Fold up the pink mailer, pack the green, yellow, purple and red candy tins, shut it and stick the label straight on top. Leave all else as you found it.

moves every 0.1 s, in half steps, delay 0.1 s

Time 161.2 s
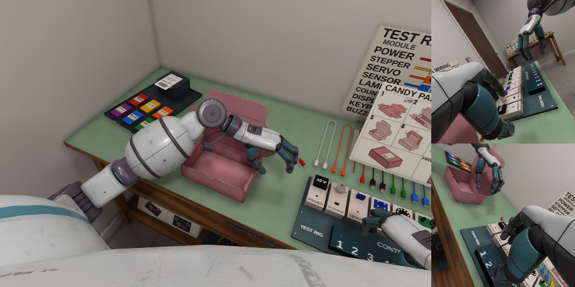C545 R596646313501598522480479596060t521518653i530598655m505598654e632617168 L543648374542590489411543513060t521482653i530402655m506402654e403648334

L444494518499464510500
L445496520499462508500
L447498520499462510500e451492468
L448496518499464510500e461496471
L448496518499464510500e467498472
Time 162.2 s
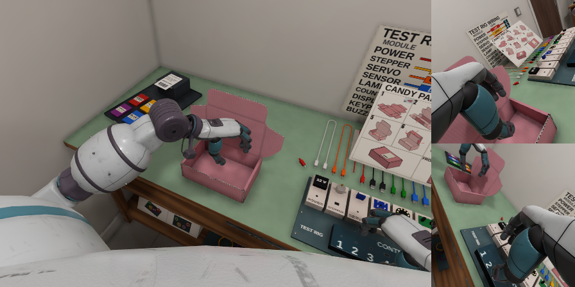C545 R595646313501598522480479596060t521518653i530598655m505598654e632617168 L512645385526596510419527449060t521482653i530403655m506402654e383646320

L446500528497464510500
L446500528495462509500
L446502530495462509500
L446504534495462509500
L446502536495462507500
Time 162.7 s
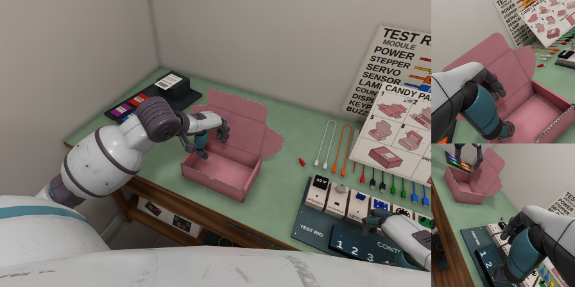C545 R595646313501598522480479596060t521518653i530598655m505598654e632617168 L497645393515598513440520423060t521482653i530403655m506402654e382648316

L445502538493464507500
L445504542493464507500
L445506544493462505500
L445508544491462505500
L446506546491464505500
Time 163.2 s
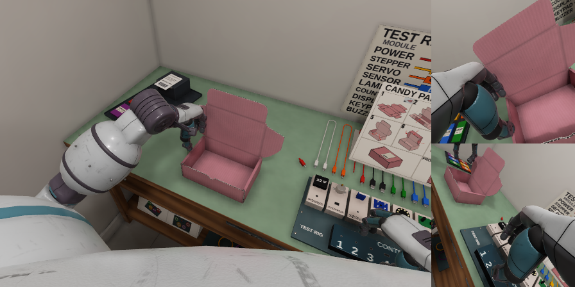C545 R595646313501598522480479596060t521518653i530598655m505598654e632617168 L482646404507599510470512405060t521482653i530403655m506402654e385649317

L446506546492464503500
L444508546492462503500
L446506546493462505500
L446506548493462505500
L448506550494462503500
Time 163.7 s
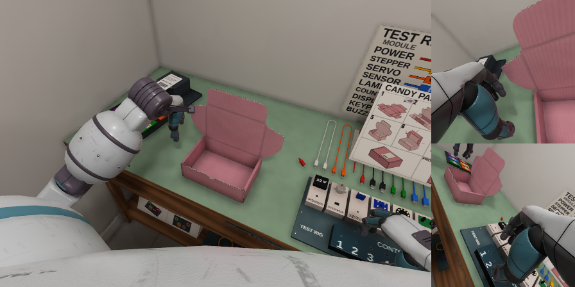C545 R595646313501598522480479596060t521518653i530598655m505598654e632617168 L466648417502600505505504400060t521482653i530403655m506402654e389649322

L448508550494462503500
L448508550496464504500
L450508551498464502500
L452508551498462502500
L452506553498462502500
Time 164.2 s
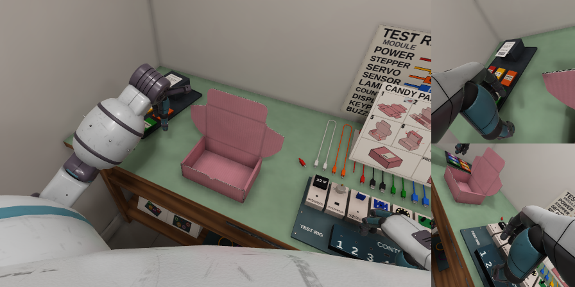C545 R595646313501598522480479596060t521518653i530598655m505598654e632617168 L451649431501600501540500408060t521482653i530403655m506402654e395648328

L452506553498462502500
L454508553500462502500e522484535
L453512555500462502500
L451520557500462502500
L451532557500464502500
